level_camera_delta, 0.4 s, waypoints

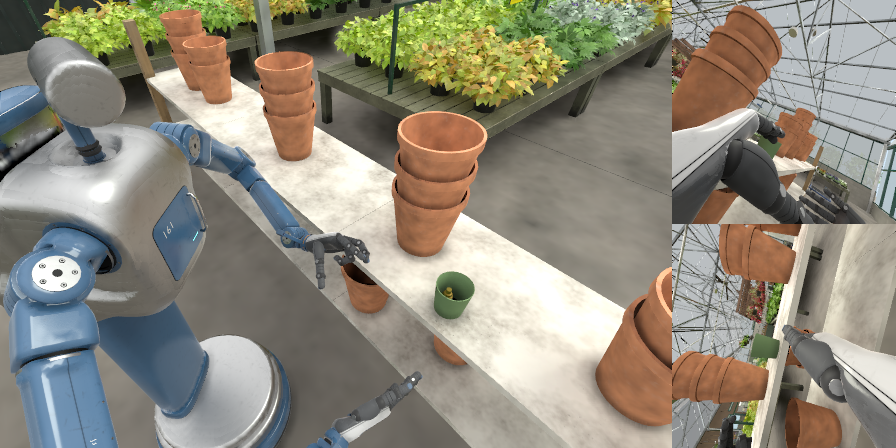R 70 924 439, 5 -29 96, 95 30 4, 40, tips 79 147 106, 38 200 143, 6 218 145, -25 206 138, -57 175 121. L -3 859 708, 34 12 -93, -82 52 -23, 136, tips 22 16 175, 34 -149 177, 9 -149 178, -14 -57 94, -30 -55 85. Camera 1863, -2 68 73, 100 3 0

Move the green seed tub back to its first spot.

R500500500500500500499t500500500i500504495r500500500l500499500 L609494464548506482500t500500500i500500500m500500500r500500500l501500500
